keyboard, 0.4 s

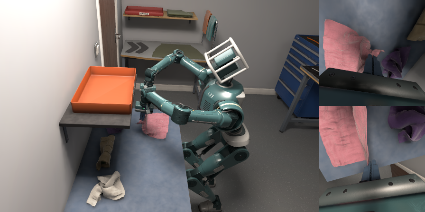R -47 907 1402, -12 98 -15, -99 -12 1, 2. L -61 908 1186, -14 99 7, -99 -14 -2, 2. Base. Camera 1028, 3 56 83, 100 -6 0

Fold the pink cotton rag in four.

R> d46 r8 s1 k1 e3 j5 x2 L> d40 r9 w1 e2 j6 x2
